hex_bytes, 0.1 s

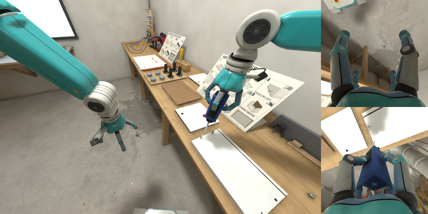R 200 246 285, -4 100 0, -68 -3 -73, 34, tips 0 -23 121, 23 0 121, 0 25 122, -24 0 122. L -178 392 264, -7 99 12, -88 0 -47, 126, tips 0 72 123, 73 0 123, 0 -73 123, -73 0 123. Base. Head 2 42. Camera 481, 0 67 74, 100 0 0

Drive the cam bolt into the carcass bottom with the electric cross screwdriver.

7FD7FD809800800800D7E800800800800800800800800800800800800800800800800800800005800800800800800800800800800800800800800800800800800
